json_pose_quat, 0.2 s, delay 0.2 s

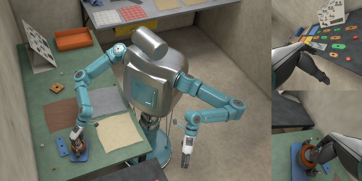R 596 -162 104, 0 1 -100, 99 -13 0, 15, tips 16 26 124, 16 66 125, 7 45 63. L 400 430 282, 0 0 -100, -88 -47 0, 96, tips 15 12 123, 21 -106 124, 4 -106 125. Base. Camera 1127 581 1512, -57 -37 -73, -57 82 3
{"right": {"position": [0.596, -0.162, 0.104], "rotation": [0.001, -0.752, -0.659, -0.003], "gripper": 0.015, "thumb": [0.016, 0.026, 0.124], "index": [0.016, 0.066, 0.125], "middle": [0.007, 0.045, 0.063]}, "left": {"position": [0.400, 0.430, 0.282], "rotation": [0.001, -0.857, 0.516, -0.002], "gripper": 0.096, "thumb": [0.015, 0.012, 0.123], "index": [0.021, -0.106, 0.124], "middle": [0.004, -0.106, 0.125]}, "base": [0.000, 0.000, 0.000]}

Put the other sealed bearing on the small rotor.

{"right": {"position": [0.595, -0.163, 0.100], "rotation": [0.001, -0.752, -0.659, -0.001], "gripper": 0.000, "thumb": [0.017, 0.041, 0.120], "index": [0.018, 0.052, 0.121]}}
